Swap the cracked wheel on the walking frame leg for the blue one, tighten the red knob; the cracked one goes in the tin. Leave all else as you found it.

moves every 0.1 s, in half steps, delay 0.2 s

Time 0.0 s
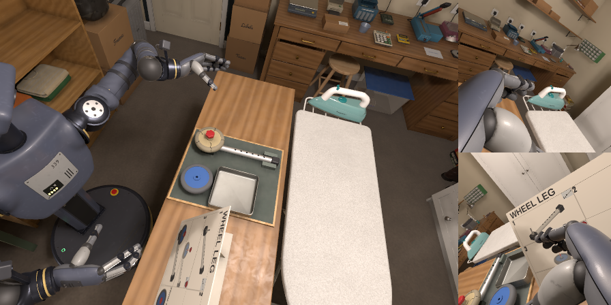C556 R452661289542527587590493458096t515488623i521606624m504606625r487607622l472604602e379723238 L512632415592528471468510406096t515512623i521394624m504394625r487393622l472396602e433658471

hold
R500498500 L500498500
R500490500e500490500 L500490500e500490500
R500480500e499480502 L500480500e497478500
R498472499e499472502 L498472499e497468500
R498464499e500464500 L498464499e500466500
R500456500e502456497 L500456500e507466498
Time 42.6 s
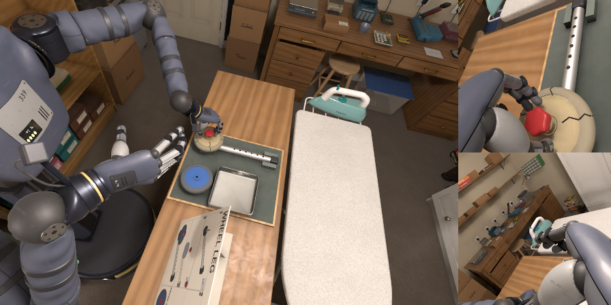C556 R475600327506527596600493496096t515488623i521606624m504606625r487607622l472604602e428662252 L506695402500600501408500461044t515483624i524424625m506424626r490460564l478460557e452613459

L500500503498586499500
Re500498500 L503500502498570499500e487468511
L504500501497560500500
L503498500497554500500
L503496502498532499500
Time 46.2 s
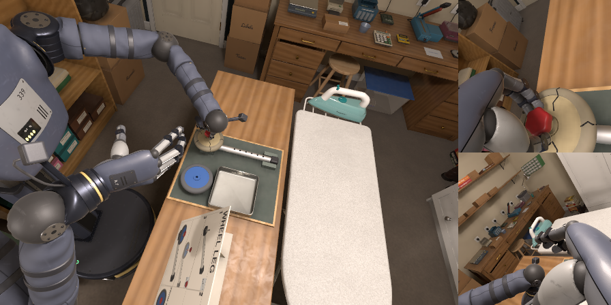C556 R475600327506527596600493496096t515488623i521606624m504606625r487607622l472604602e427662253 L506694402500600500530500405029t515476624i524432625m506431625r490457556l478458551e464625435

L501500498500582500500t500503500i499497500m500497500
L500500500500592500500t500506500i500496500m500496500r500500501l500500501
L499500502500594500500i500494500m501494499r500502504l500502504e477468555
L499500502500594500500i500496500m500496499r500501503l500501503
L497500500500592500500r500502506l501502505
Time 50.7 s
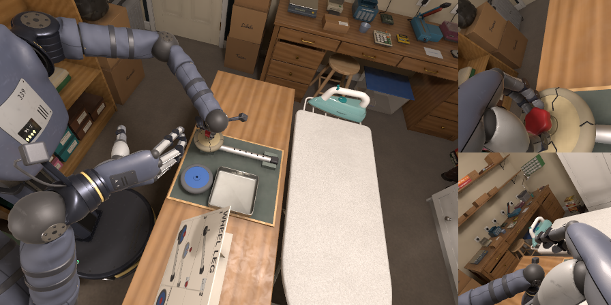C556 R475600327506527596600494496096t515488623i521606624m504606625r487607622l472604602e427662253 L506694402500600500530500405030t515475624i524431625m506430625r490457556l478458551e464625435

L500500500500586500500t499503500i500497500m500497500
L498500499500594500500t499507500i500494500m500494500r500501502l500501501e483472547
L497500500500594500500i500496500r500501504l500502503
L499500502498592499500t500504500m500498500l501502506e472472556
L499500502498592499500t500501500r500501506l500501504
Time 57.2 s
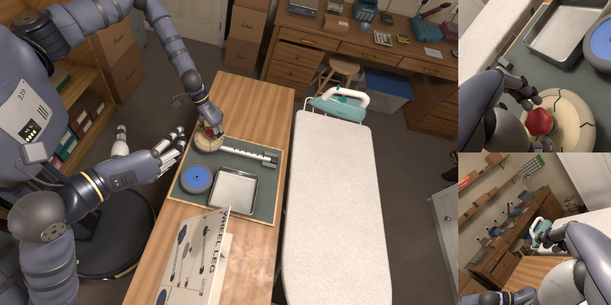C556 R475600327506527596600493496096t515488623i521606624m504606625r487607622l472604602e428662252 L506694402500600500420500560045t515483624i524423626m506424625r490460566l479461559e443601468

L500500500500496500500t500499500m500501500
L500500500500494500500i500499500m500505500e496516505
Re500500500 L498502499502474501500m500505500e488538513
L497502500502444501500m500505500
L499502502500426500500t501486497i499507499m500506498r500500499l500500499
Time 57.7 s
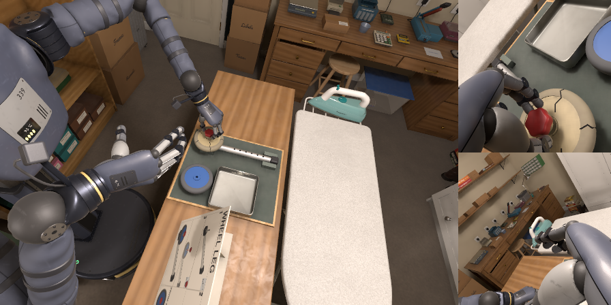C556 R475599327506527596600494496096t515488623i521606624m504606625r487607622l472604602e427661252 L506694402500600500416500555035t515479624i524429625m506430625r490460566l479461559e442603469

L500500503500410500500t503469490i498515496m499514494r500500497l500500498
L500500500500398500500t505458482i497521493m499522490l501500497e545528456
L500500500501392498500r500500497
L502500501503392500500t504460482i498521493m499524490r500500497l501499497e561520430
L502500501502392501500r500500497
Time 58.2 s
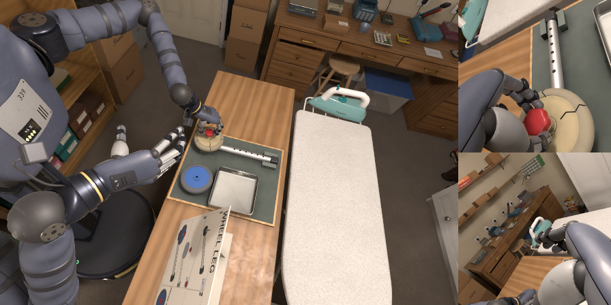C556 R475600327506527596600493496096t515488623i521606624m504606625r487607622l472604602e427662252 L506694402500600499403500476029t516474624i523432625m506430625r490460563l479461557e446614465

L500500500502392501500t504461483m499523490r500500497l500500498
L500500500502392501500t503463485i497518494m500521491r500499497l500500498e541528426
L499500502502394501500t503466487i497516495m500519492l500500498
L499500502502394501500t502470489i498514496m499517493r500499498l500499498
L497500500502398501500t502472491i498513497m499516494e523512445
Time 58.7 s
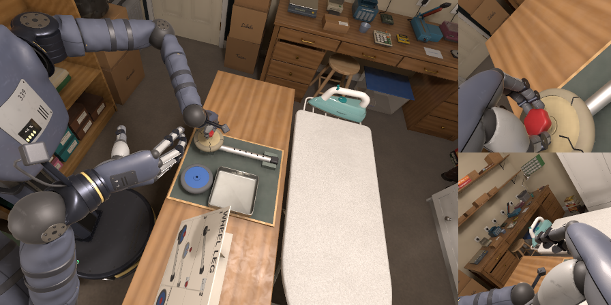C556 R476600327506527596600494496096t515488623i521606624m504606625r487607622l472604602e428662252 L506694402500600499471499404028t515475624i524433625m507430625r490459559l479460553e460622446

L498500499502436501500t502474491i498512496r499499498l500499499
L498500499500478500500t501475492i498511497m500515495l500499499
Lm499514495r500499499
Lt502471490i498513496m499516494r500498499
Lt502476493i498511497m499514495r500499500
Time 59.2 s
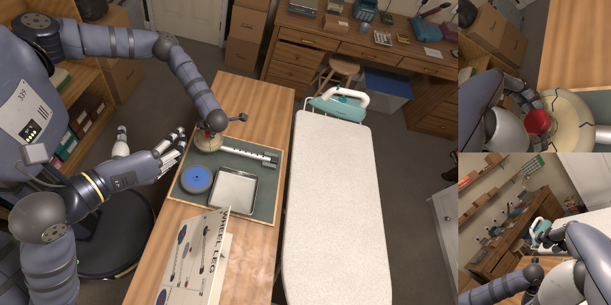C556 R476600327506527596600494496096t515488623i521606624m504606625r487607622l472604602e428662252 L506694402500600500531500405029t515476624i524433625m507430626r490458556l478458551e464625435

L498500499500504500500t500491498i499504499m500505498
L498500499500512500500t500501500i500499500m500499500r500501500
L500500500500548500500t500502500i500498500m500498500e496482519
L500500500498586499500t499503500i500497500m500497500
L500500500498604499500t499504500i500497500m501496500e480468555
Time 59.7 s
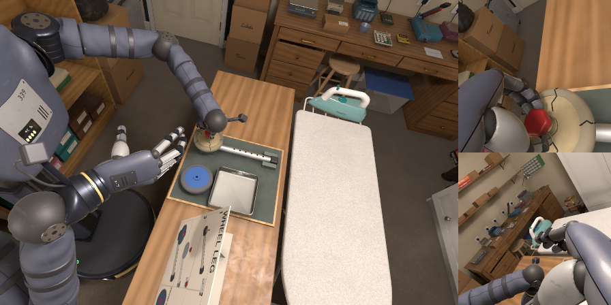C556 R475600327506527596600494496096t515488623i521606624m504606625r487607622l472604602e428662252 L506694402500600500523500403032t516477624i524431625m506429626r490458556l478458551e464625436

L500500500500608500500t499506500i500494500m500494500r500502503l500501501
L499500502500608500500t500504500i500495500m500496500r500501506l501502505e466468567
L497500500498608499500m500499500r500501505l500501504
L497498500498608499500l500501503e449470574
L499498502498608499500r500500502l500500502
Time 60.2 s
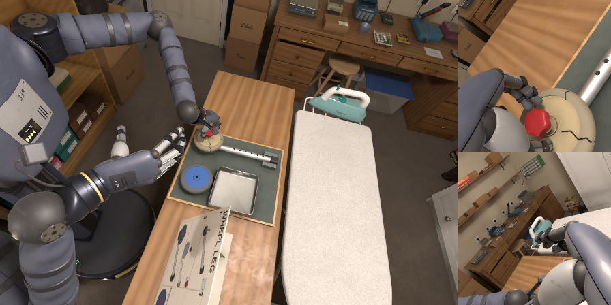C556 R475600327506527596600493496096t515488623i521606624m504606625r487607622l472604602e427662252 L506694402499600500430500429045t515483624i524424625m507423626r490460560l479460554e458617450

L500498500498608499500r500500502
L500500503498604499500r500500502l500500502e451474551
L500498503498590499500r500500502
L502498501497572500500r500500502l500500502
L503498500497564500500r500500502
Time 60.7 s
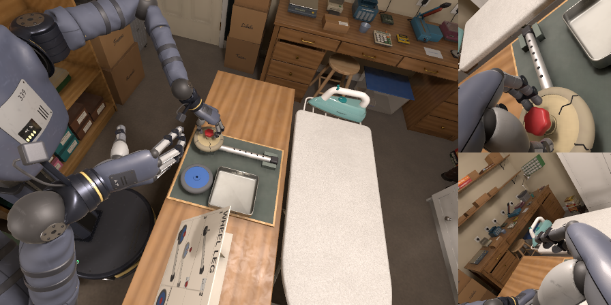C556 R475600327506527596600493496096t515488623i521606624m504606625r487607622l472604602e428662252 L505695402500600501401499514045t515483624i524424625m507423626r490460563l478460557e444610467

L504498501498548499500l501500501e512458487
L503496502498522499500
L502498501l501501501
L502500501500500500500
hold
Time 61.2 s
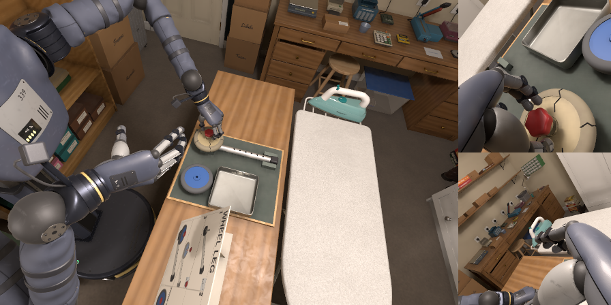C556 R475600327506527596600494496096t515488623i521606624m504606625r487607622l472604602e428662252 L506694402500600500420500560045t515483624i524424625m507423626r490460566l479460559e443601468

hold
L500500500500498500500t500492500i500508500m499509499
L500500500500496500500t500488500i500512500m499512499e491516509
Re500500500 L498500499500494500500t500497500i500501500m500502499e490520510
L498500499500490500500t501484497i499505499m500505498r500500498l500499498e490522510
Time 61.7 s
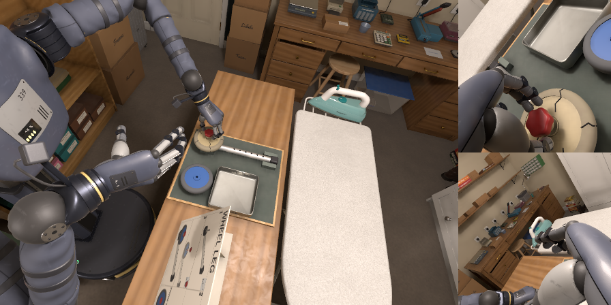C556 R475600327506527596600493496096t515488623i521606624m504606625r487607622l472604602e428662252 L506694402500600500420500560036t515479624i524428625m506428625r490460566l479461560e443601467

Re496498499 L497502500502464501500t503468489i498513496m500512495r500500497l500500497e490536510
L498502499502438501500t505459482i498519494m499519493r500500497
L501500498500420500500i498519494m499519492r500500497l501500497
L501500498501406498500t506459481i497522492m499522491r500500497
L504500498501396498500t506460482i496522493r500500497l501499498e550524452
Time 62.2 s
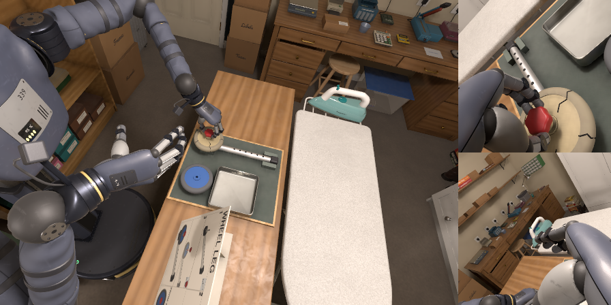C556 R475600327506527596600493496096t515488623i521606624m504606625r487607622l472604602e428661252 L505694403499600500404499529029t514474624i524431625m506431624r490460563l479461557e441609470

L504500498500392500500t506461483r500500497l500500498
L504500498502392501500t506464485i497519494m500519493l500500498
L503500500503392500500t506467487i498517495m500517494r500499497l500500498e557526422
L503500500503392500500t505470489i499515496m500515495l500499498
L504500498502390501500t505472490i498513496m499514495e541532423
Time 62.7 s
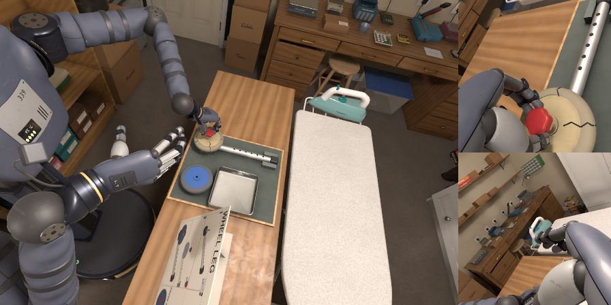C556 R475600327506527596600493496096t515488623i521606624m504606625r487607622l472604602e428662252 L506694402500600499417499444028t514475624i523431625m506431625r490460559l479460554e453618458

L503500500502390501500t505474492i498512497m499513496r499499499l500499499
L503500500502392501500t505476493l500499499e525526439
L501500498500406500500r499499499e522504449
L501500498500446500500t504475492r500498499
Lt504472490i498514496m500514494
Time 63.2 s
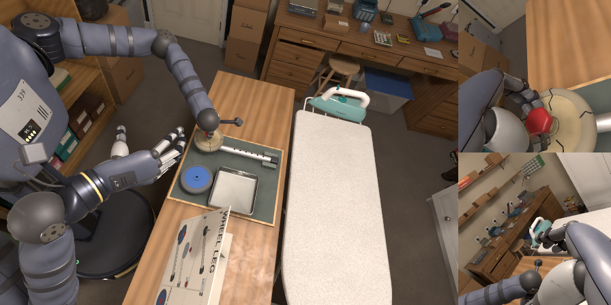C556 R475600327506527596600493496096t515488623i521606624m504606625r487607622l472604602e428662252 L506694402500600500515500401029t514475624i524431625m506431625r490458557l478459551e463625439

Lt505469489i498516496m500516494
Lt505467488i498517495m500517493
Lt505466487
Lt504470489i498515495m499515494
L503500500500502500500t502486497i499507499m499507498
L503500500500506500500t500501500i500499500m500499500
L500500500501536498500t500502500i500498500m501498500
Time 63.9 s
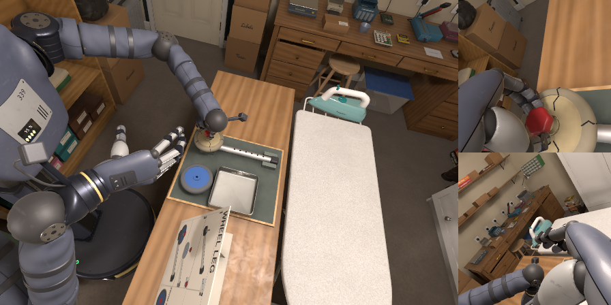C556 R475600327506527596600493496096t515488623i521606624m504606625r487607622l472604602e427662252 L506694402500600500529500404029t515475624i524431625m506431625r490457556l478459551e464625436

L500502500500576500500t500503500i500497500m501497500e491476533
L500502500500598500500t500503500i500497500m500497500
L500500500500604500500t500507500i500494500m500494500r500501502l500501502e476466560
L497500500500604500500t500505500i500496500r500502506l500502505
L497500500500602500500t500503500m500498500r500501504l500501504
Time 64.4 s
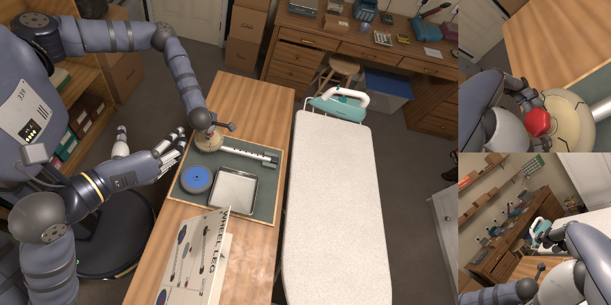C556 R475600327506527596600494496096t515488623i521606624m504606625r487607622l472604602e427661252 L506694402500600500470500405038t515479624i524427626m506427625r490457556l478459551e462621442

L499500502497602500500r500503504e451470573
L499498502497604500500r500502504l501500502
L497498500500604500500
L499500502500602500500t500499500l500500502e448478554
L500500503497594500500r500500502l500500502
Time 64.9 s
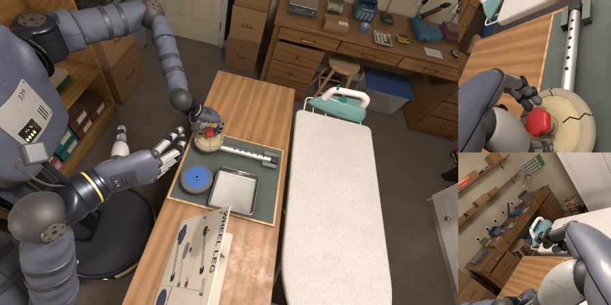C556 R475600327506527596600493496096t515488623i521606624m504606625r487607622l472604602e428662252 L506694402499600500403500474045t515483624i524423626m506424625r490461563l478460556e451613461

Re500500500 L502500501497584500500r500499502e476468522
L502500501497572500500
L503498502498542499500l500500501
hold
L502500501
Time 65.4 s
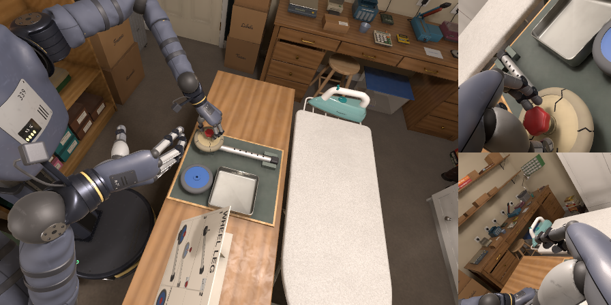C556 R475600327506527596600493496096t515488623i521606624m504606625r487607622l472604602e427662252 L506694402500600501414499551044t515483624i524423626m506424625r490460566l478460559e442605469

Ll501501501
Lt500496500i500505500m500504500
Lt500488500i500512500m500511500
L500500500500496500500t501489499i499506499m500505499r500500499l500500499
L500500500500494500500t500499500i500502500m500502500r499500500
L497500500500490500500t501485496i499509497m500507497r500500499
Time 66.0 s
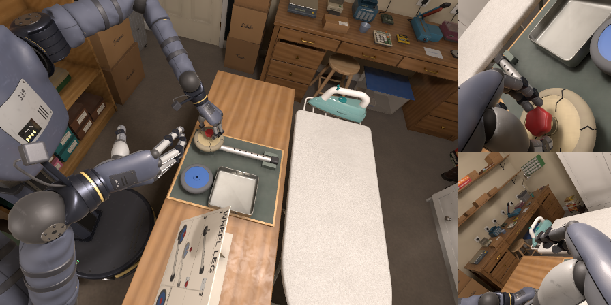C556 R475600327506527596600494496096t515488623i521606624m504606625r487607622l472604602e427662252 L506694403500600500415500552035t515478624i524429626m506428625r490460566l479461560e442604469

L498502499500464500500t503469489i498518495m499516494r500500497l500500498
L500500500500436500500t506458481i497524492m499522491l501500497
L500500500500418500500r500500497
L501500498500406500500i496523492m499522491r500500497l501499497e538524465
L501500498500398500500t506460482
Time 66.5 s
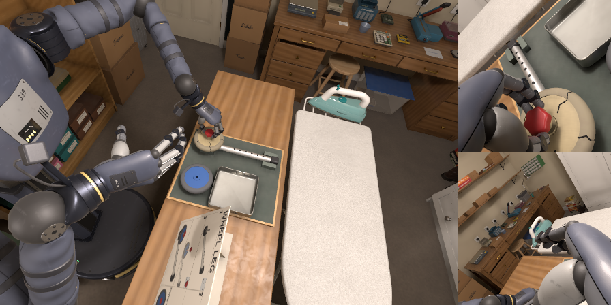C556 R475600327506527596600493496096t515488623i521606624m504606625r487607622l472604602e427662252 L506694402500600500404500527029t514474624i525431625m506430625r490460563l479461557e442609469

L503500500503396500500t506463484i496522493m499520492r500500497l500500498
L502500501503396500500t506466486i498520494m500518493r500499497l500500498e556520430
L500500500502396501500t505469488i498518495m500516494l500500498
L500500500502396501500t504472490i498516495m500514495r500499498l500499498
L500500500502398501500t504475492i498515496m500513496r500499498e535530432
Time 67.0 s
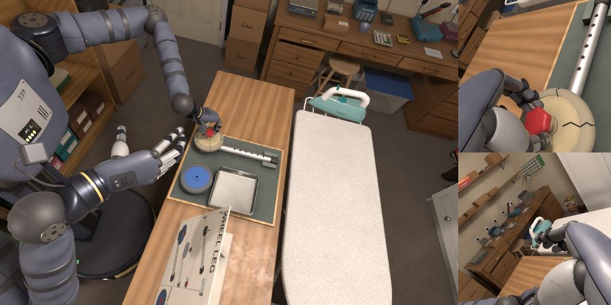C556 R475600327506527596600493496096t515488623i521606624m504606625r487607622l472604602e428661252 L506694402500600499423500437028t514475624i524432625m505431625r490460559l479460554e455616455

L500500500502398501500t503476493i498514496m500512496l500499499
L500500500502398501500t503477493i498513496r499499499l500499499e521526444
L500500500500418500500t503478493m500511496r499499499e516512457
L500500500500458500500t504475492i497514496m500512495
Lt504471490i497516495m500515494r500499499
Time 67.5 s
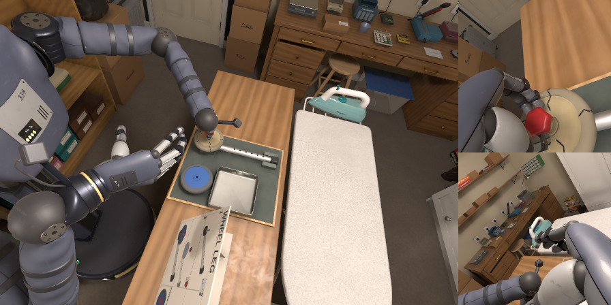C556 R475600327506527596600494496096t515488623i521606624m504606625r487607622l472604602e428662252 L506694402500600500511500401029t514475624i525432625m506431625r490458557l478459551e463625438

Lt505468488i497518495m500516494
Lt505466487i497519494
L500500500500502500500t502481495i498510498m500509497
L500500500500506500500t500498500i500501500m500501500
L500500500500524500500t500501500i500499500m500499500
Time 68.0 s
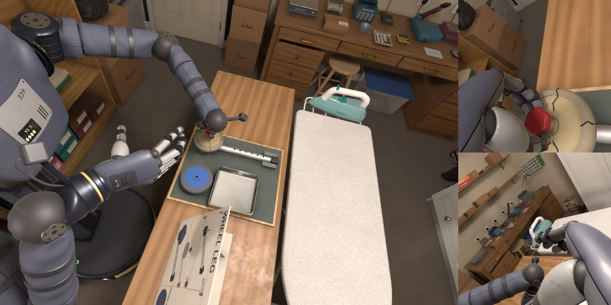C556 R475600327506527596600493496096t515488623i521606624m504606625r487607622l472604602e427662252 L506694402500600500529500404029t515475624i524432626m506431625r490457556l478459551e464625436

L500500500500558500500t500503500i500498500m500498500
L500502500500582500500t500503500i500497500m500497500e488470541
L498500499500590500500t499506500i500494500m500494500r500501502l500501501
L498498499500592500500r500502504l500501503
L500500500498592499500t500503500m500497500
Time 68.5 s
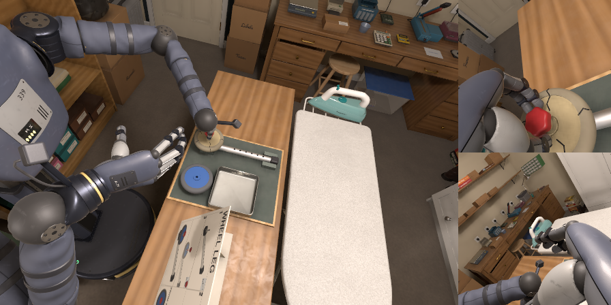C556 R475600327506527596600493496096t515488623i521606624m504606625r487607622l472604602e427662252 L506694402500600500489500401035t515479624i524429626m506428625r490457556l478459551e463621441

L499500502498592499500r500501506l501501505e464470563
L499500502500590500500
L499500502500590500500r500500504l500500503
L500498500497592500500r500500502l500500502e448478561
L499500502497592500500r500500502
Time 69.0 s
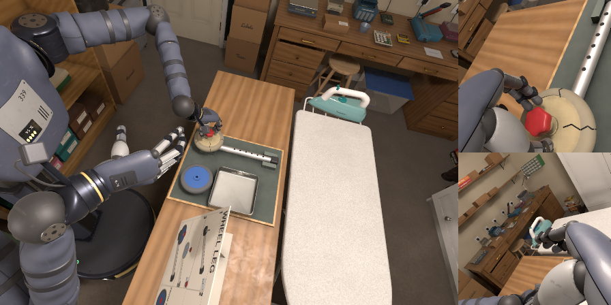C556 R475600327506527596600494496096t515488623i521606624m504606625r487607622l472604602e428662252 L506694402500600501416500445045t515483624i524423626m506423626r490460563l478460556e454614456

L499500502498590499500
L500500503498572499500r500500501l501500501e473478527
L503496502498536499500
hold
L501500498
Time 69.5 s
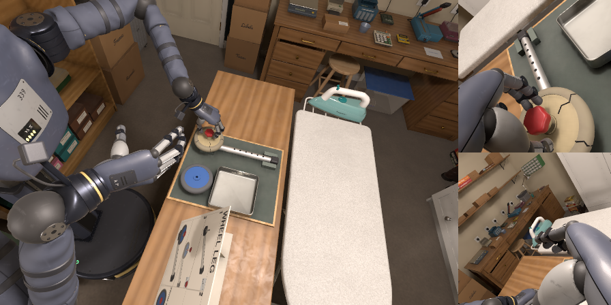C556 R475600327506527596600493496096t515488623i521606624m504606625r487607622l472604602e428662252 L505694402500600501403500525045t515483624i524423626m506423626r490460566l478460559e442609469

hold
Lt500492500i500509500m500508500
L500500500500496500500t500496499i500503499m500502499
L500500500500494500500t501483497i499509498m500508498r500500498l500500499
L500500500500496500500t500497500i500506500m500505500r500500501l500501501
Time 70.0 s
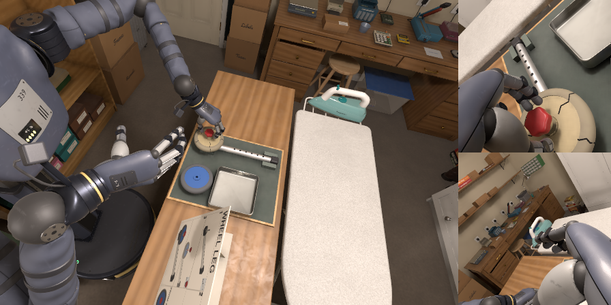C556 R475600327506527596600493496096t515488623i521606624m504606625r487607622l472604602e428662252 L506694402500600500404500529044t515483624i524424626m506424626r490460566l479460559e442608469

L500500500500476500500t500504501i500499501m500501501r500500501
L500500500500436500500t501486497i499506498m500506498r500500499l500500499
L500502500502408501500t504468489i498514495m500513494r500500497l501500497e543524457
L500502500502400501500t505459482i497520493m499520491
L500500500500398500500r500500497l501500497e557520432
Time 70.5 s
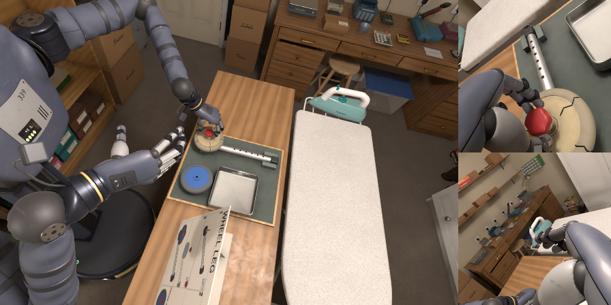C556 R475600327506527596600493496096t515488623i521606624m504606625r487607622l472604602e428662252 L506694402500600500400500504032t515477624i524430626m506429625r490460566l479461559e444611467

L502500501500396500500t505460482i497522493m499522491r500500497
L502500501502398501500l500500498
L502500501502398501500t504461482r500500497l500500498e539524432
L500500500502398501500t504463484i497520493m500520492l500499498
L499500502502398501500t503466486i497517494m500518493r500499497l500499498
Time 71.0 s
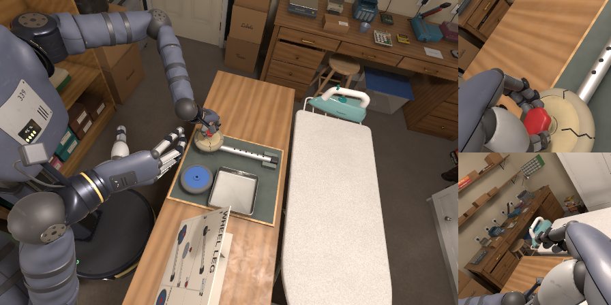C556 R475600327506527596600494496096t515488623i521606624m504606625r487607622l472604602e428662252 L506694402500600499441499419028t515474624i524432625m505430625r490460561l479461555e458618450

L499500502502418501500t503468488i497516495m500516494l500499498
L500500500502460501500t502470489i498515495m500515494r500499498
Lt502472490i498515496m500515495l500499499
L497500500i498514496m500514495r499499499l500499499
Lt502473491l500499499
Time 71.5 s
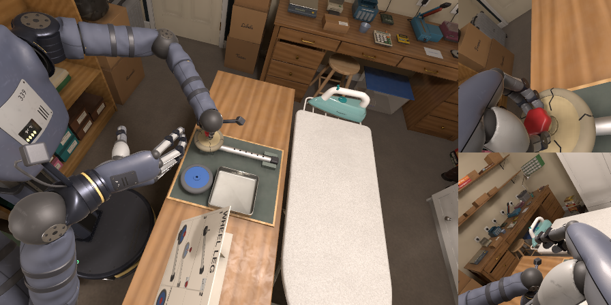C556 R476600327506527596600494496096t515488623i521606624m504606625r487607622l472604602e427662252 L507694402500600500514500401028t515474624i524432625m505430625r490459557l479460552e464624438

L497498500r500499499
L497492500
L500484500t501471490i498515496m500515495r500499499e502486501
L500480500t502469488i498516495m500516494e504476501
L498484499t502468488e503478502
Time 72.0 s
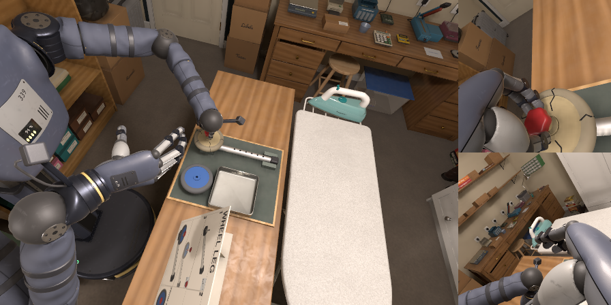C556 R476600327506527596600494496096t515488623i521606624m504606625r487607622l472604602e427662252 L506693402500600500514500401029t515475624i524432625m505430625r490458556l478458551e464624438

L500492500
hold
hold
hold
L500498500500546500500
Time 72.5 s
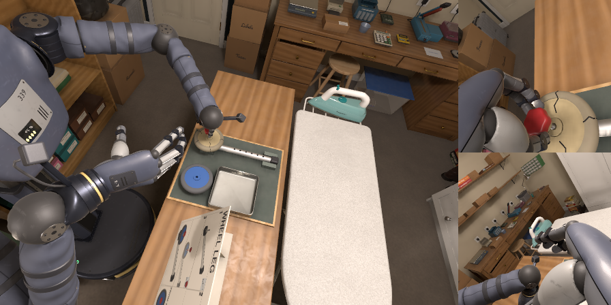C556 R475600327506527596600494496096t515488623i521606624m504606625r487607622l472604602e428662252 L506690402500600500514500401028t514474624i524432625m506430625r490457556l478458551e464620438

L500496500500592500500
L497496500498606499500e474464560
L502496501498602499500
L522498506500568500500
L549500511500532500500
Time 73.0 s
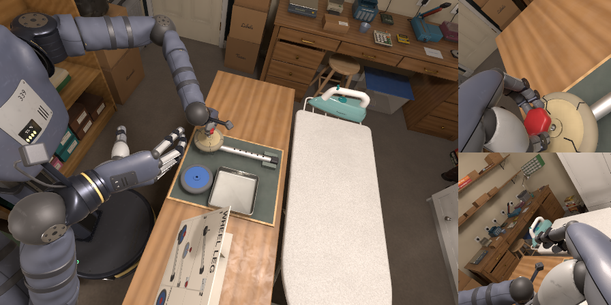C556 R475600327505527596600494496096t515488623i521606624m504606625r487607622l472604602e428662252 L506690402500600500459500409028t514474624i524432625m506430625r490457556l478458551e461616446

L574500514500520500500
L587502516500520500500e505494494
L592502520498522499500e509494487
Re497500500 L591506522498522499500
L576524518500518497500
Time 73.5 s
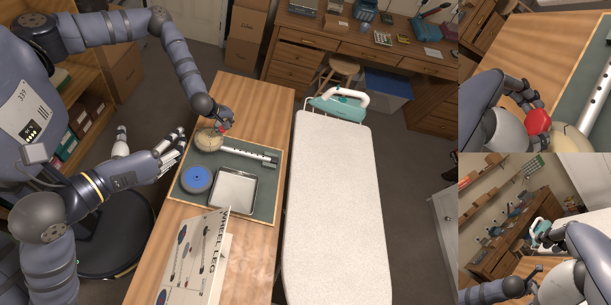C556 R476600327506527596600494496096t515488623i521606624m504606625r487607622l472604602e428662252 L521690405499600500426500432028t514474624i524432625m506430625r490457556l478458551e459613450

L558548512500514497500
L532564506
L513566502
L502564501
L497556500
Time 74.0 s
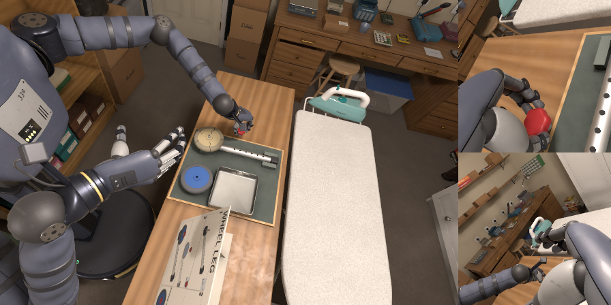C556 R475600327506527596600493496096t515488623i521606624m504606625r487607622l472604602e428662252 L540699410499600500417500445028t514474624i524432625m506430625r490457556l478458551e462618444

L498540499
L500524500
L500510500500502500500
L498502499
hold
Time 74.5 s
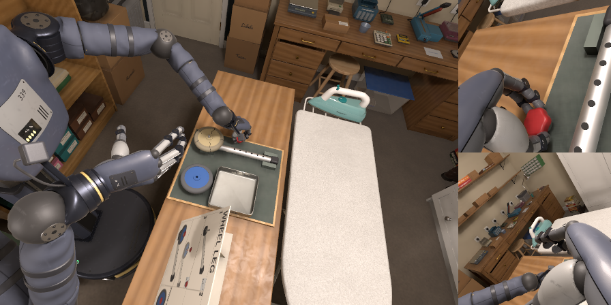C556 R475600327506527596600493496096t515488623i521606624m504606625r487607622l472604602e428662252 L540712410500600500417500444028t514474624i524432625m506430625r490457556l478458551e462626440

hold
Lt503476493i498512497m500513496
Lt501492498i499504499m500505499
Lt500501500i500499500m500499500
Lt500502500i500498500m500498500
Lt500503500i500497500m500497500
Lt500503500i500496500m500496500
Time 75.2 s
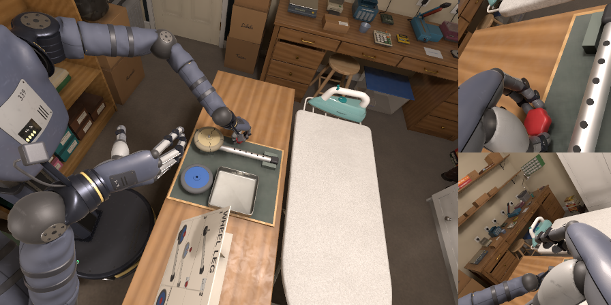C556 R475600327506527596600493496096t515488623i521606624m504606625r487607622l472604602e428662252 L540712410500600500416500445031t514476624i524431625m506429626r490457556l478458551e462626440

Lt500509500i500491500m500491500r500500503l500501504
Li500493500m500494500r500501504l500501503
Lt501505500i499496500m500497500r500502507l501502505
Lr500501504l500500503
Lr500499504l500500503
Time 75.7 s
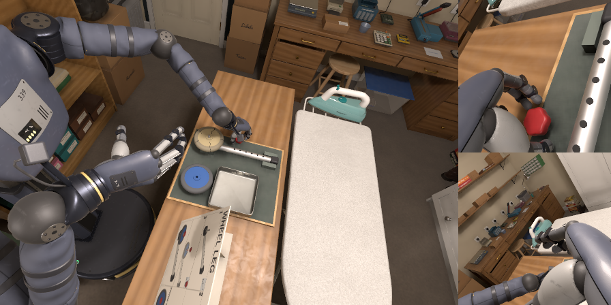C556 R475600327506527596600494496096t515488623i521606624m504606625r487607622l472604602e428662252 L540713410500600500416500445049t514485624i524421625m506420626r490458559l478459554e462626440

L500494500m501501500r500500502l500500502
L500488500r500500502
L500470500l501500501
L500452500r500501501l501500501e501470513
L497436500r500501501e499460519
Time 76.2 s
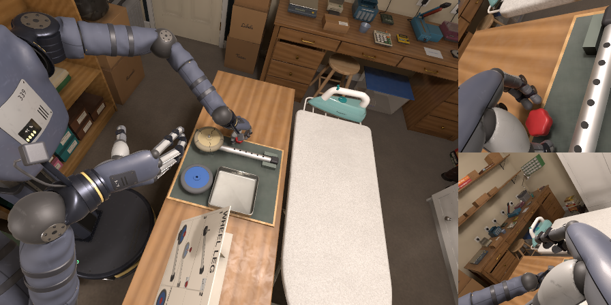C556 R475600327506527596600494496096t515488623i521606624m504606625r487607622l472604602e428662252 L540711410500600500416500445050t515486624i524421625m507421626r490459564l478460558e462626440

L488426499497498498500r500501501l500501501e489458532
L462432495488498493500e472466556
L435448490479500487500e456476574
L414474489475500484500e445492579
L403496487471500482500e437506576
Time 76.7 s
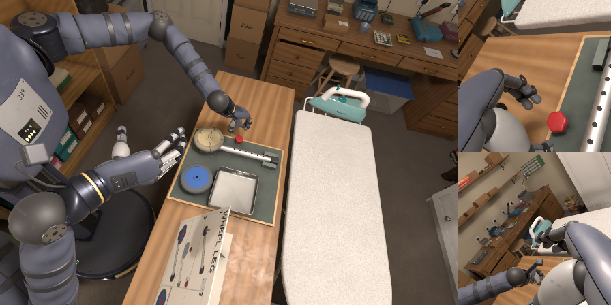C556 R476600327505527596600494496096t515488623i521606624m504606625r487607622l472604602e427661252 L534693408504600494417500444050t515486624i524421625m507421626r490460566l478461559e459616449

L407504484471500482500e437514566
L417504484475500484500e442518552
L431504487478500489500e455512539
L450502491484500491500
L474502496491500496500
